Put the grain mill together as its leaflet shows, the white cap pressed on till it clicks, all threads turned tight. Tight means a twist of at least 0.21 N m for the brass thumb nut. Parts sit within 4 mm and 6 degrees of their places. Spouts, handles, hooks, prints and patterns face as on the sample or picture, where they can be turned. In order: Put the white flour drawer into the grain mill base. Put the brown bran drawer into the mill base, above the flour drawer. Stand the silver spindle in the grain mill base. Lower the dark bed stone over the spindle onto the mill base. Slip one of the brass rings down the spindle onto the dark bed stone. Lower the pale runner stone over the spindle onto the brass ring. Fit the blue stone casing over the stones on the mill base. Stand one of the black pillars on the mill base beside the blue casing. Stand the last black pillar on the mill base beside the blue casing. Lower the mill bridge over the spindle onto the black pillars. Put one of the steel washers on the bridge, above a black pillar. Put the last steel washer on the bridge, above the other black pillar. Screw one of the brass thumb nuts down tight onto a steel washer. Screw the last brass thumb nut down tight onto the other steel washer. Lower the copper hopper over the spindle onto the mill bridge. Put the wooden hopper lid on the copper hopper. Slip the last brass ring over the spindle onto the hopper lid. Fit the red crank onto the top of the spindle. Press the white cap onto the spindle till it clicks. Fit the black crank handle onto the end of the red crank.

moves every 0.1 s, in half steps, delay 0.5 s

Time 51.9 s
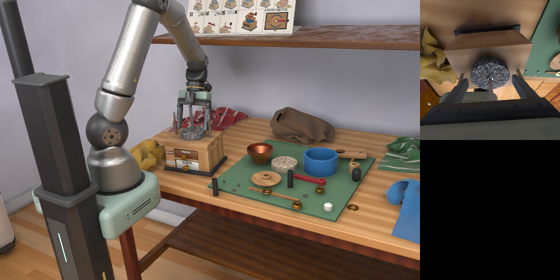C523 R479626575485593466591500459094e461514531

R520520400496478502500
R529542405497478500500
R540550414497480500500
R552552421497480500500
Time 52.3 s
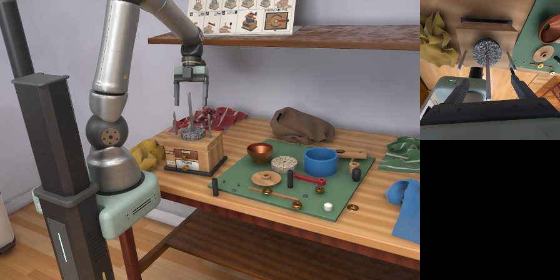C523 R480604572490592463596499472074e447507523

R563554427498482499500
R570554434498484499500
R577552442498484499500
R581552445498484499500e570518493
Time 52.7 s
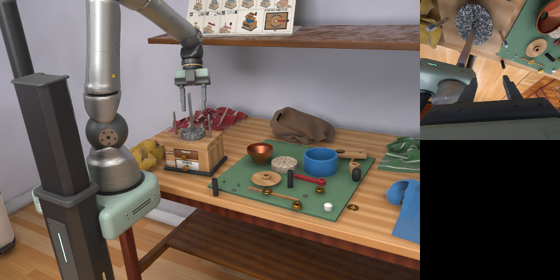C523 R484606551496591460599499490054e437504516

R582552448498484499500e574522489
R582552448498484499500
R583552449498484499500
R582556451498486499500
